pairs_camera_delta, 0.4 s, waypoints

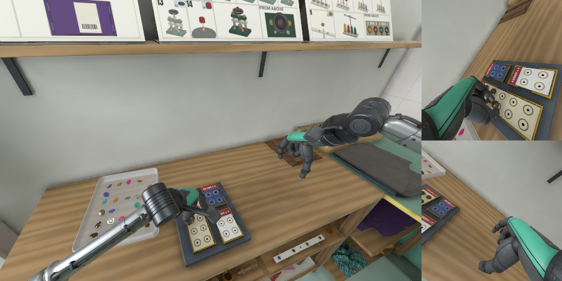R 237 70 489, 0 84 54, -36 -51 78, 49, tips 15 3 125, 15 91 125, 6 43 74, -10 40 66, -22 39 60. L -60 232 507, -1 84 55, -24 53 -82, 7, tips 15 -30 125, 15 -62 125, 7 -43 72, -10 -40 64, -21 -39 58. Base. Head -6 26. Camera 522, 1 -84 -54

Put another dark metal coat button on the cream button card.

R: position x=-1 y=+0 z=+0 grip=+1 thumb thumb_x=+0 thumb_y=+0 thumb_z=+0 index index_x=+0 index_y=+0 index_z=+0 middle middle_x=+0 middle_y=+0 middle_z=-1 ring ring_x=+0 ring_y=+0 ring_z=-1 little little_x=+0 little_y=+0 little_z=+0 | L: position x=+1 y=+6 z=+3 rotation rx=+0.0 ry=+0.4 rz=+0.3 grip=-3 thumb thumb_x=+0 thumb_y=-1 thumb_z=+0 index index_x=+0 index_y=+2 index_z=-1 middle middle_x=+0 middle_y=+0 middle_z=+0 ring ring_x=+0 ring_y=+0 ring_z=+1 little little_x=+0 little_y=+0 little_z=+1 | base forward=+0 left=+0 turn_left=+0.0
